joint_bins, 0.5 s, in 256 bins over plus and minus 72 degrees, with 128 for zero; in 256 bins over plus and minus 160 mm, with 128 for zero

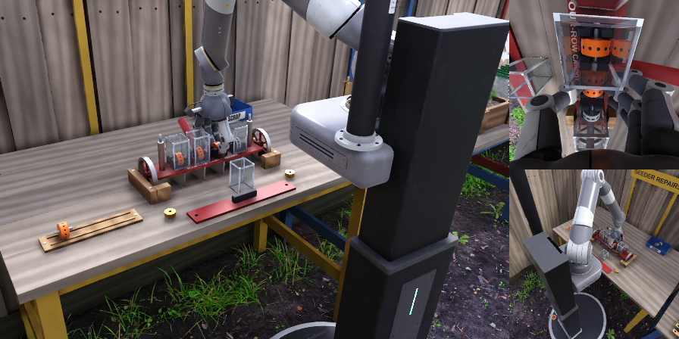R joints -44 51 -30 109 29 37 -26, 544 147 93, 1 -7 -100, 100 9 0, 35, tips 0 -32 176, 30 39 178, 0 26 179, -30 39 178. Torso joints 899. Base. Camera -634 756 719, 74 -48 -47, -52 -85 4

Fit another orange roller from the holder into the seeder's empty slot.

128 128 128 128 128 128 128 67 128 124 128 128 130 128 128 133 129 128 131 128 128 128 128 128
